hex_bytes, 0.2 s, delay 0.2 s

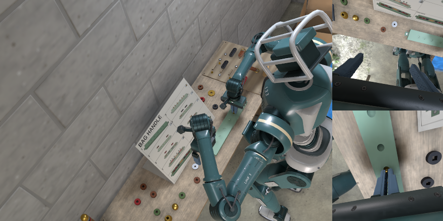R 82 1471 976, -1 100 -1, -84 0 54, 4. L -69 1200 620, 0 100 0, 54 0 84, 110. Base. Camera 1493, -16 81 56, 98 19 0

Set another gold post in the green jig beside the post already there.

8067FA80C800800800FEE800800800800800800000800800800
